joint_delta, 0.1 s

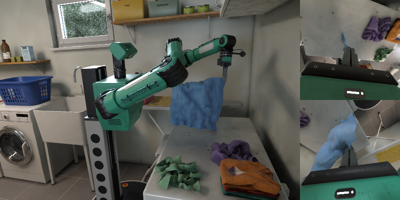R joints 116 16 -73 106 -65 94 -145, 406 56 337, 8 20 -98, -89 46 3, 2. L joints 116 17 -92 63 118 -101 -129, 663 63 334, -6 -16 -98, 1 -99 16, 2. Torso joints 555. Base. Camera 538 -1163 551, -24 93 -26, 97 24 -6

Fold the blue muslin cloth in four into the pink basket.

R500500500500500500500501 L500500501501500500501503 B500500500
